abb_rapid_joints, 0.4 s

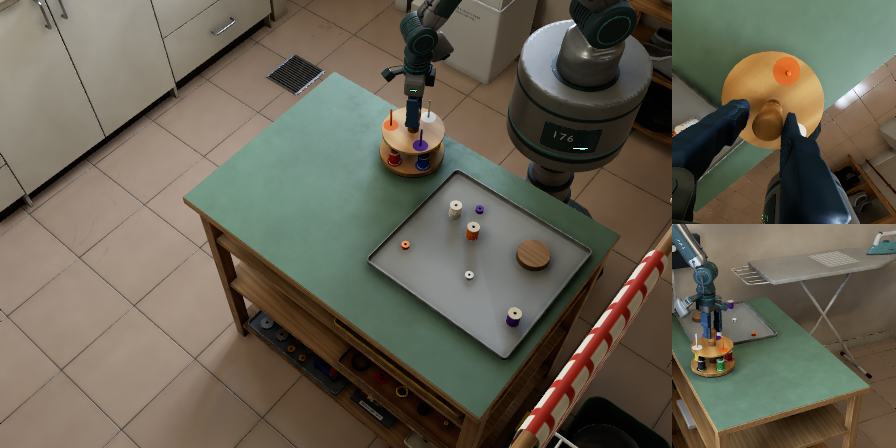R joints 62 28 118 0 35 -156, 253 -410 975, -1 1 -100, -100 -7 1, 43. Torso joints 247. Base. Camera 1568 -211 2331, -55 -18 -81, -26 96 -4
MoveAbsJ [61.5,27.9,118.2,0.1,34.6,-155.7], vmax, fine, tool0;
g_MoveTo 43.3;
Set_torso [247.3];
Set_base [0.0,0.0,0.0];

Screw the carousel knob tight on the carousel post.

MoveAbsJ [61.2,28.1,117.6,-0.5,34.6,-167.7], vmax, fine, tool0;
g_MoveTo 22.3;
Set_base [0.1,0.0,0.0];
